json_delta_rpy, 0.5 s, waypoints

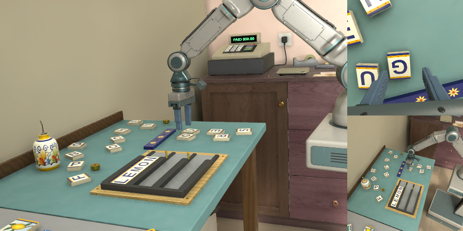R 601 170 58, 0 1 -100, 1 100 1, 54. Base. Camera -84 1309 398, 52 -82 -22, -85 -52 -8

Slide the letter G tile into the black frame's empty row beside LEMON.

{"arm": {"position": {"x": 1.9, "y": -11.1, "z": -11.1}, "rotation": {"roll": -0.2, "pitch": 0.0, "yaw": 0.1}}}
